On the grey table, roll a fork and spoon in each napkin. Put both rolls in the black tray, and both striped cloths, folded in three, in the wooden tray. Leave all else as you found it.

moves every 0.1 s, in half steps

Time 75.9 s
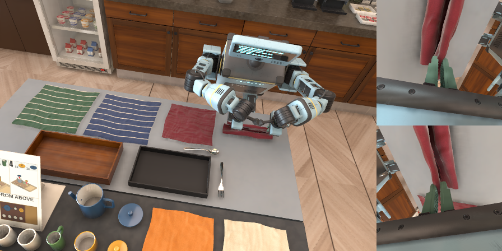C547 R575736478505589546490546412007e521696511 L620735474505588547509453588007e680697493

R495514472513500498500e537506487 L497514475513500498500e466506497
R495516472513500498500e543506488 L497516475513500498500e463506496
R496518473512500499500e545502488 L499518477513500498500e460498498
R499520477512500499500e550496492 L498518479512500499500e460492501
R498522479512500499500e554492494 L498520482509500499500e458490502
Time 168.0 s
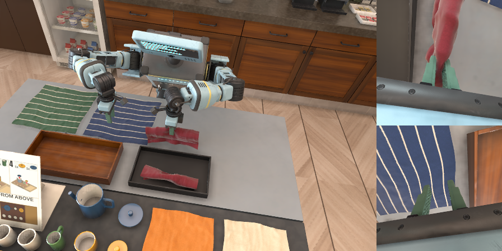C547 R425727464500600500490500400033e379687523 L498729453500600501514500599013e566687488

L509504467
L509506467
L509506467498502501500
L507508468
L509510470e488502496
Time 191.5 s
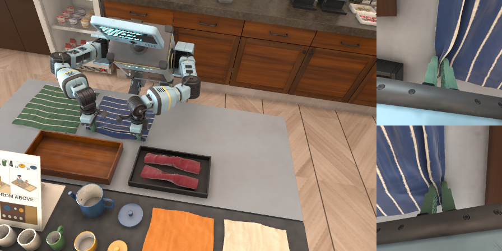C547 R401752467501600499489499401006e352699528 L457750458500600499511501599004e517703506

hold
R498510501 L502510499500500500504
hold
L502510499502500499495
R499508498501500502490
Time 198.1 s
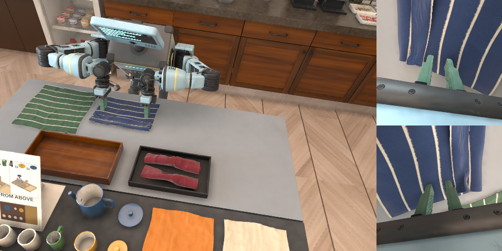C547 R405748504497597475489475404024e332697540 L463746495498597474510526596024e541695515

R504498527513500498500e501494502 L505498528516500499500
R505500528513500498500 L505500528516500499503
R503500529514500500500 L506500530513500498500
R503498529514500500509 L505498533513500498507
R504498531513500498500 L505498533513500498500
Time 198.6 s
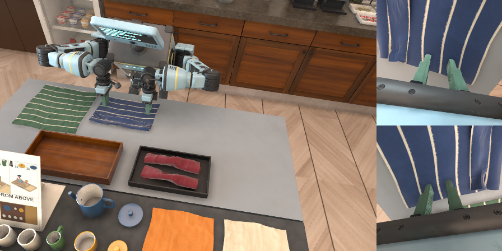C547 R406748512498599488489488401032e333696540 L464746504499599488511512599032e542696515

R505498533512500497516 L504498531512500499510
R505496533512500499500 L505496533512498499500
R505494533510500500507 L507494534511498498507
R505492533509500499500 L507492534509500499500
R503492529509500499503 L504492531507500500503e506490505
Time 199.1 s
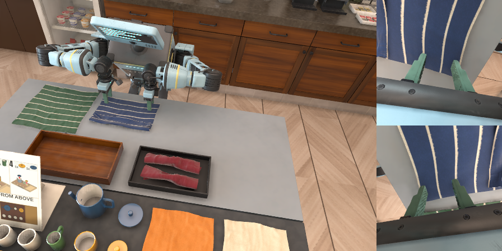C547 R407746521499600498489498401052e333696540 L466745513500600497510503599053e543696515

R502494521 L503494522507500500500
R502496513504500499500 L502496513
hold
R501500502
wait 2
R500498493500500500497 L498498494500500500497
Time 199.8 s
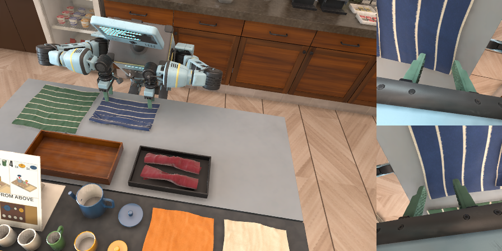C547 R407746524499600501489501401052e332696540 L466744515500600500510500599053e543695516

R500496486 L495496486500500500490
R500494476500500500493 L491494477502502499500
R501490466502500499484 L489492469503502501491
R502490457 L487490460503500501500
R503492452502500499491 L486490454502500499491
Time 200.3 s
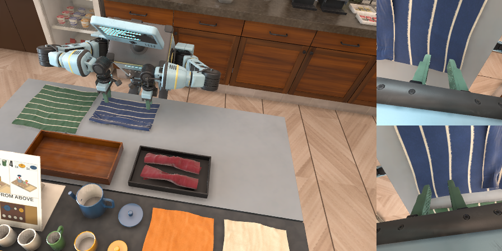C547 R408744516500600502489502401033e334696539 L464742508500600502511498599034e540695514

R502492450e517498489 L483494454502500499500
R501494451502502499494e519494489 L486496454503500501493
R502496453 L486498454e480502492
R502500453503500501495 L486500454503500501496e476496493
R502500453 L486500454
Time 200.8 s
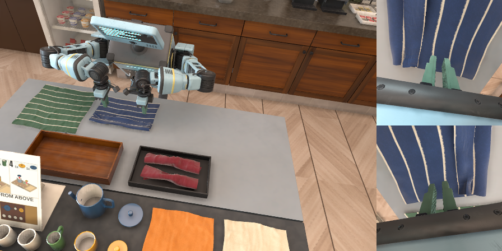C547 R408742502500600504488504401013e340696535 L459741495500600505511495599013e534695512

R502504453502500499497 L486504454502500499496
R502506453503500498500 L486506454504500499500
R502506453504500499500 L486508454
R501506456 L488508457502500499500
R501508463503500501497 L490508464502500499500
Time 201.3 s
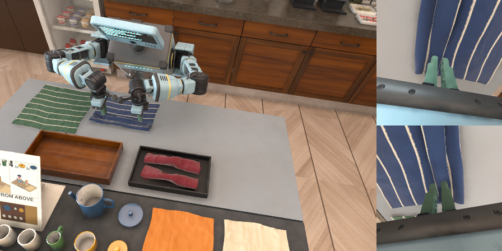C547 R409744489501600507489508401010e346698531 L456742483501600508511492599009e525698509

R501508473 L494508473
R500504483 L495506482500500500503
R500500493 L497500492500500500503
R499500498 L499500498500500500496
hold
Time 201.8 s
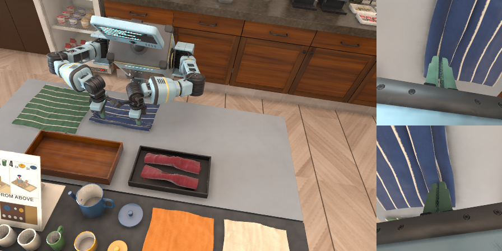C547 R409745485501600508489509401003e349699529 L454743479501600509511491599004e522699508

L500500500
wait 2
R500502500 L500502500
R501504497 L500504500498500501500
R501508497497500499500 L500506500
R502510499 L500510500498500501500
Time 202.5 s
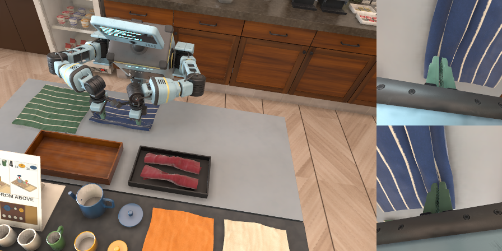C547 R409746485501600507489507401003e349699529 L454744479501600508511492599004e523699508

R500514500497500499500 L500512500496500501500
R499514498 L502514499
R501514497496500501500 L501514497496500501500e506500501
R502512499 L502512499e506500501
R500508500 L500508500e503500501
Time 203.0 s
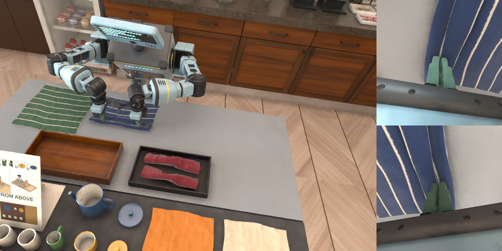C547 R409750485501600505489505401003e347701529 L455748478500600505511495599004e524700508

R499506498
hold
L500500500
hold
hold
hold
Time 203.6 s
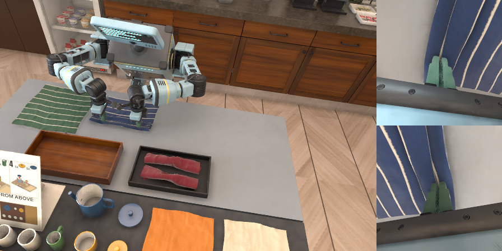C547 R409750484501600505489505401003e347702529 L454748478500600505511495599004e524700508

R501502502498500501500 L500502500498500501500
L502504499497500499500
R501504502 L502504499
L500504500
R498504501 L498504501
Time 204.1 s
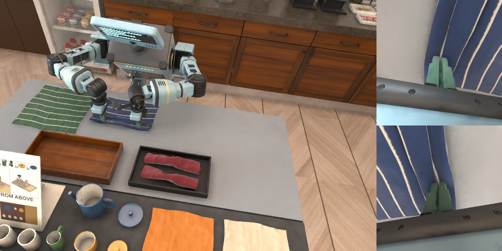C547 R409751485500600504489504401003e347702529 L455749478500600503511496599004e525701508

R498504501500500500507 L499504503500500500506
R499504503 L501504504
R501502504500500500506 L501506504500500500506
R502502506 L502506506
R502502506500500500507 L502504506502500499507
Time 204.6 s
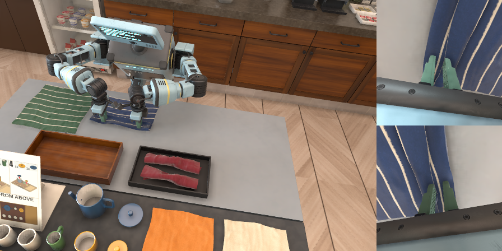C547 R409752486500600504489504401021e347702530 L455750479500600503511497599021e525701508

R500502507 L500504507
R500502507500500500506 L500504507500500500506
R502502506 L500504507
R502502506500500500506 L502504506501500502506
R500502507 L502504506
